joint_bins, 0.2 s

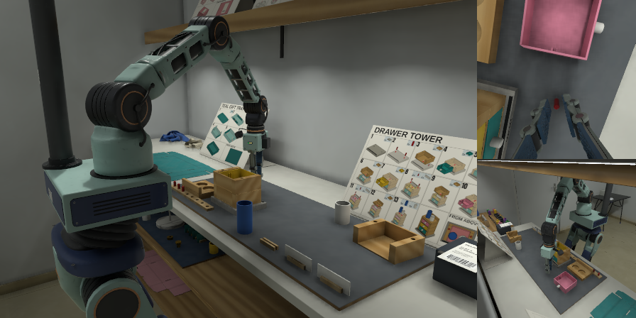R joints -21 56 4 78 -6 45 -92, 574 233 48, 1 -1 -100, 87 49 0, 24. Torso joints 404. Base. Camera -213 -849 466, 53 81 -24, 83 -55 -1

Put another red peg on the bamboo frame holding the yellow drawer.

128 130 128 128 128 126 128 44 128 128 128 128
